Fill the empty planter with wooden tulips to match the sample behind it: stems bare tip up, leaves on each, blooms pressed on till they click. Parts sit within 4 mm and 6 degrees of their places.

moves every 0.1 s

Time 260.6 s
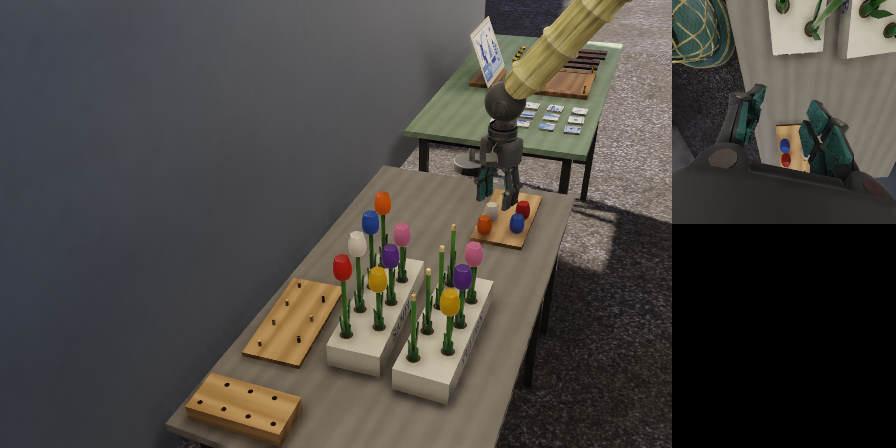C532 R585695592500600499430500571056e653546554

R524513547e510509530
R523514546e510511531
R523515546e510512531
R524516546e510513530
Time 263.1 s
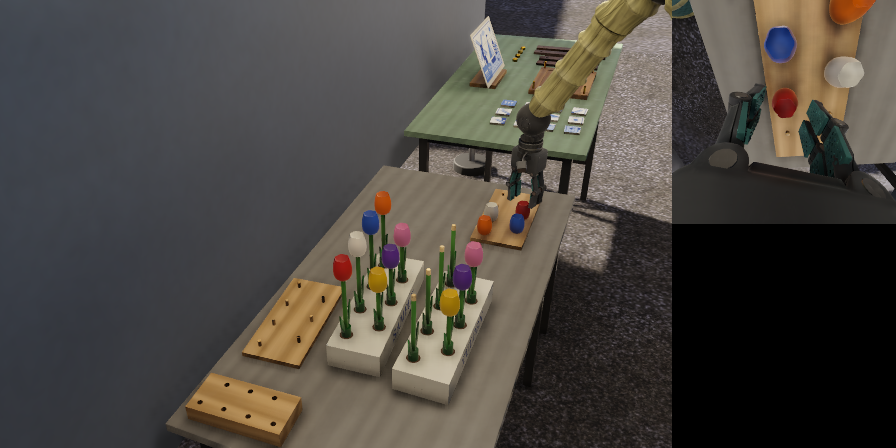C532 R620737658500600500430500572056e666581606

R499525500e494518510
R500528501
R501522500
R500513499
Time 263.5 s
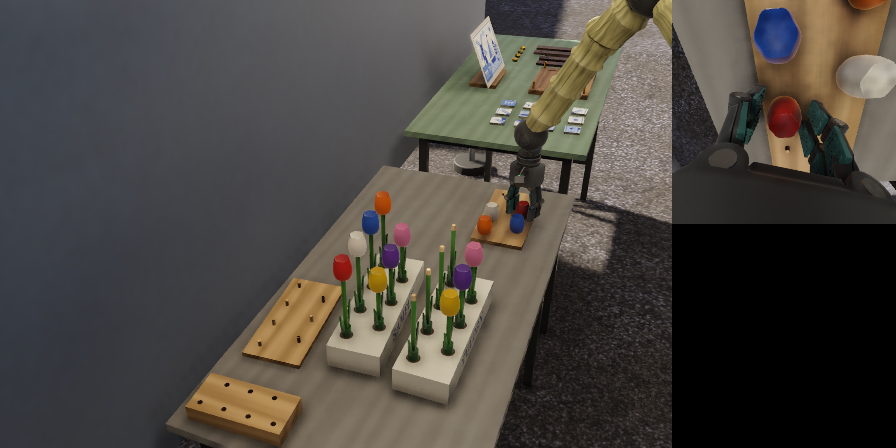C532 R620748659500600500430500572056e663588610

R499505498
hold
hold
R500499500500500500470
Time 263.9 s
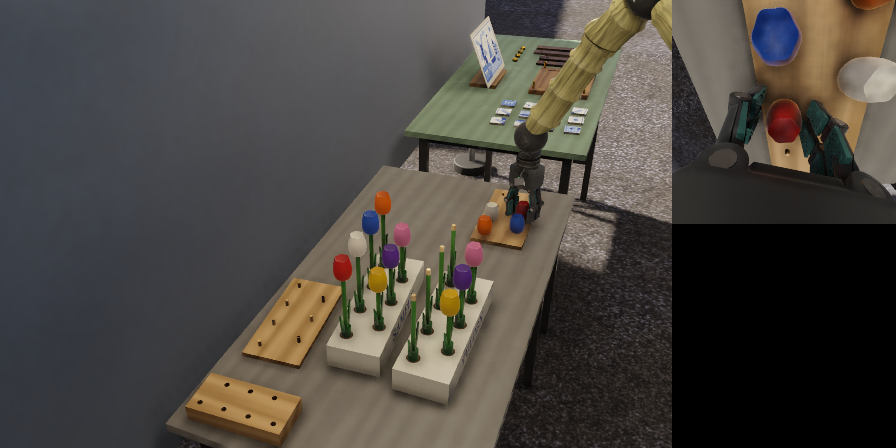C532 R619749659500600500430500572056e663589611

hold
hold
hold
hold
hold
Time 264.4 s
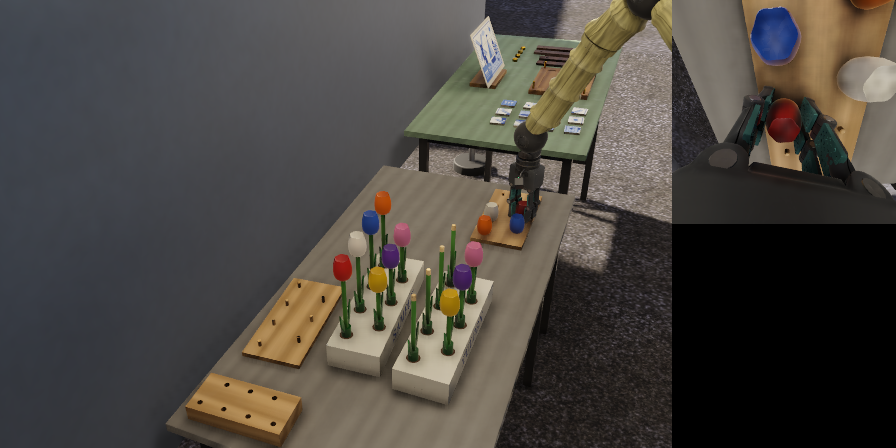C532 R619749659500600500430500572036e663589611

R500492499
R500482498
R497470494
R493462488e507473483
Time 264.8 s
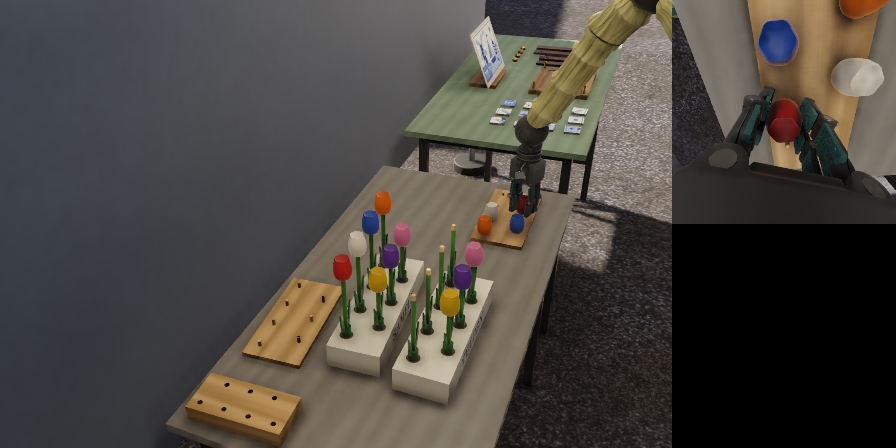C532 R619742658500600500430500572036e664584608

R487459479e503469478
R483461470
R479465464
R477468460
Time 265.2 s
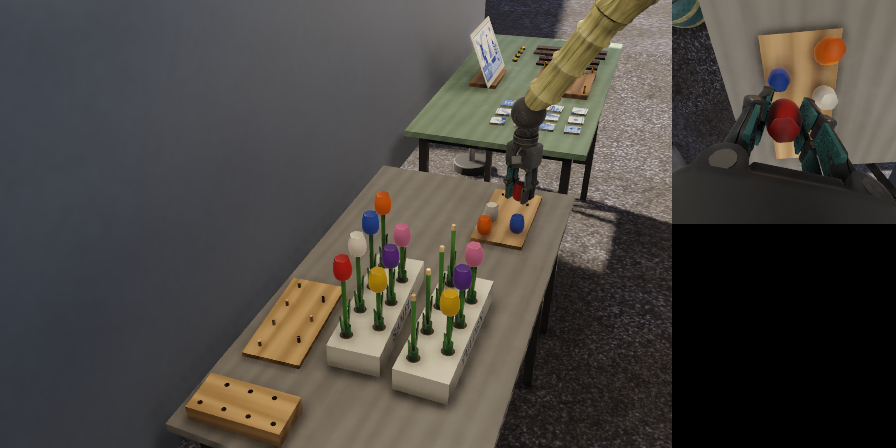C532 R612725646500600501430499572036e663570596

R475472458e490476469
R475475457e490479471
R474477457e489480470
R474478456e489482469
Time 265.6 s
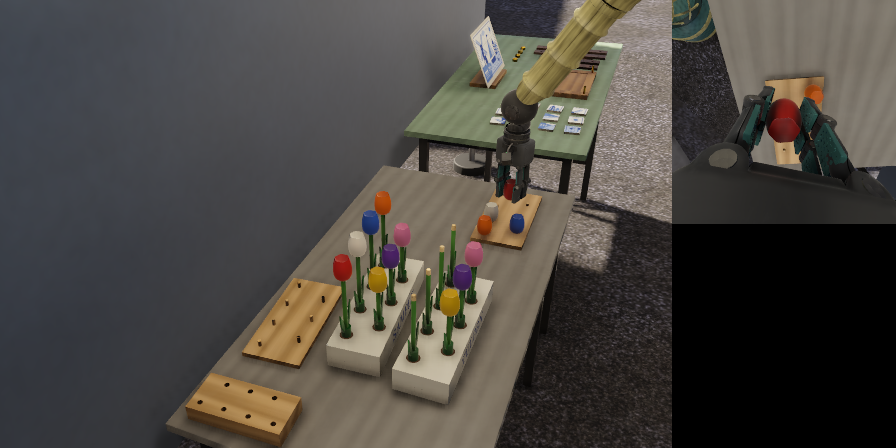C532 R601714628500600501430500572036e658560582

R474480455e489484469
R473480456e489485469
R473481455e488486469
R473482455e489487469
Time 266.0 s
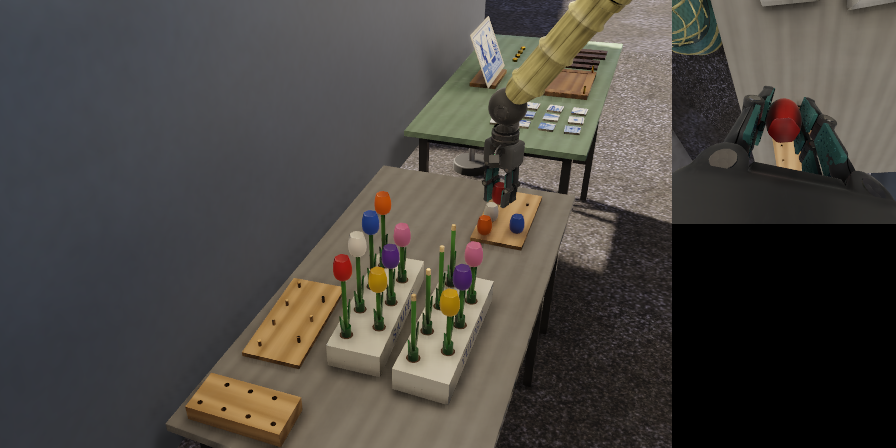C532 R591706611500600501430500572035e652553568

R474483455e489489469
R474483455e490490470
R473483455e491491470
R473483455e491492470
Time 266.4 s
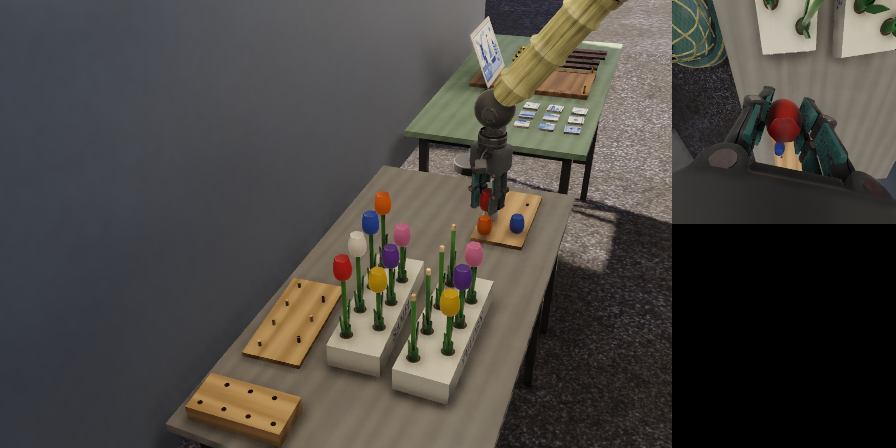C532 R578698589500600501430500572035e647549553

R473483455e492493470
R473482455e492494470
R473483455e493495470
R473483455e493496470
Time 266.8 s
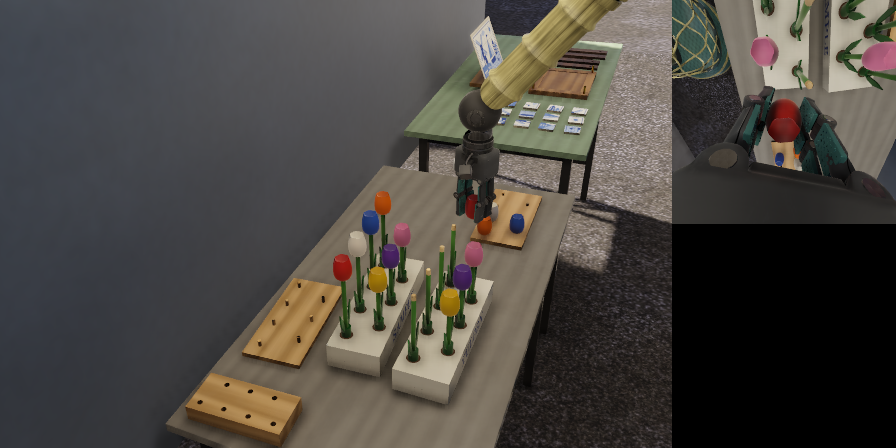C532 R566691569500600501430500572035e643546539

R473483455e493497471
R473483455e492497471
R473485454e491499472
R473487454e491501472
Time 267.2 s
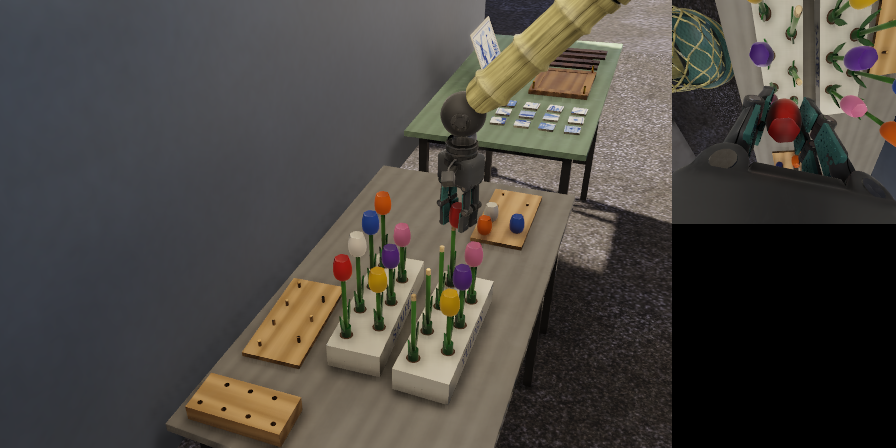C532 R554684550500600501430500572035e639545525

R473489454e490503472
R472490454e489504473
R474493456e488506475
R476497459e487507477
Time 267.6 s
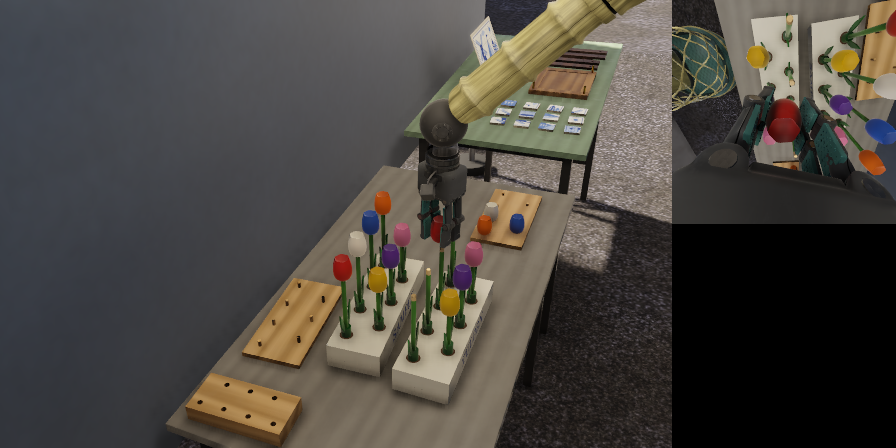C532 R542680530500600501430500572035e634547513

R478501464e487508481
R481505469
R485510475
R488515480e486510499
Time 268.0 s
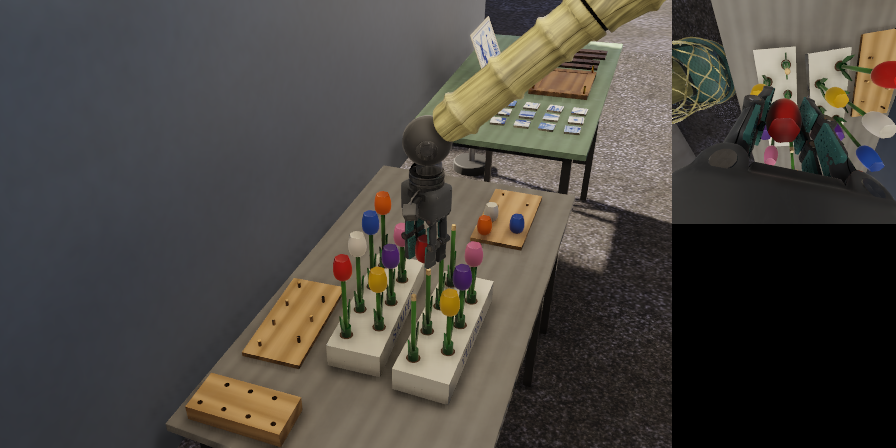C532 R533682516500600500430500572035e628551504

R493520487e487510511
R496522493e487510510
R498519497
R500513499
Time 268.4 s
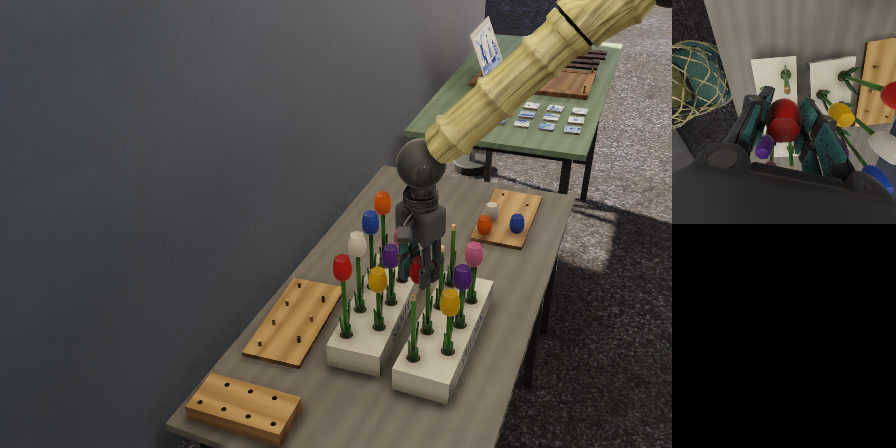C532 R531691512500600500430500572035e622555507

R500506500
R500501500
hold
hold
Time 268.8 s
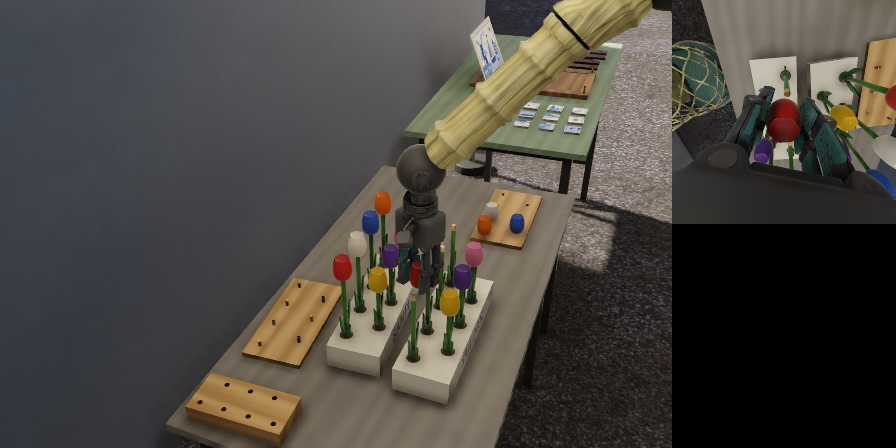C532 R531692512500600500430500572035e621555507

hold
hold
hold
R500500499
R498501497
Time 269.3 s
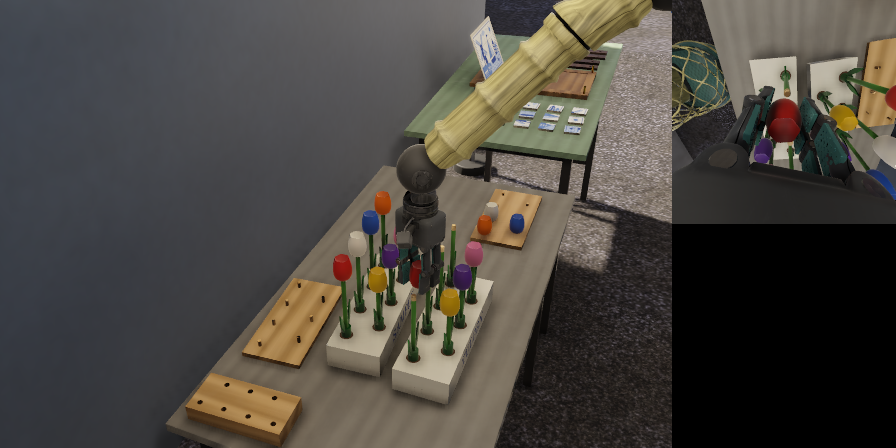C532 R531692512500600500430500572035e621555507

R496501496
R496501496
R496501496
R497502496
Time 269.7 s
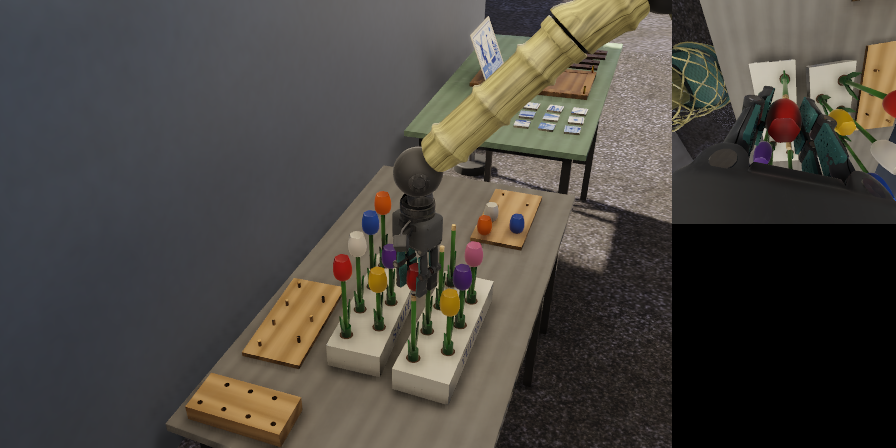C532 R529693510500600500430500572035e620556506

R497503496
R497504497
R498505498
R500505499
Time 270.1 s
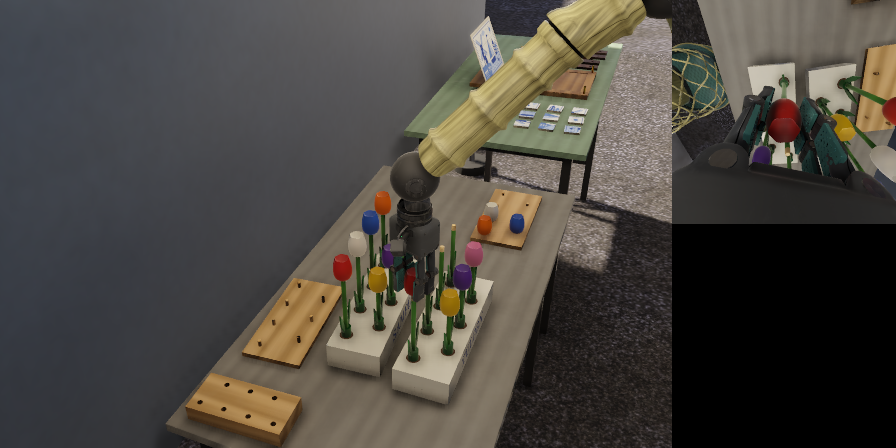C532 R528694509500600500430500572035e618558505

R500505500
R500505500
R500505500
R500504500
